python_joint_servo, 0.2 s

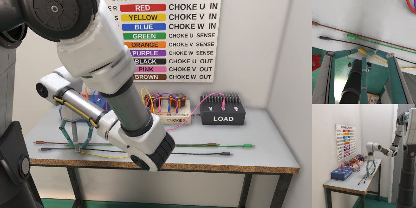R joints 7 23 -45 124 23 -107 171, 359 -82 29, 3 6 -100, -45 -89 -7, 26, tips 0 -29 200, 13 8 199, -13 8 199. Torso joints 542. Base. Camera -383 -293 616, 86 -10 -50, -14 -99 -3
arm.servo_j([0.117, 0.397, -0.786, 2.163, 0.402, -1.868, 2.990])
arm.gripper.move(0.026)
arm.move_thumb(0.000, -0.029, 0.200)
arm.move_index(0.013, 0.008, 0.199)
arm.move_middle(-0.013, 0.008, 0.199)
torso.move(0.542)
base.move(0.000, 0.000, 0.000)

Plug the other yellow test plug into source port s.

arm.servo_j([0.106, 0.383, -0.787, 2.124, 0.374, -1.839, 2.968])
arm.gripper.move(0.027)
arm.move_thumb(0.000, -0.028, 0.200)
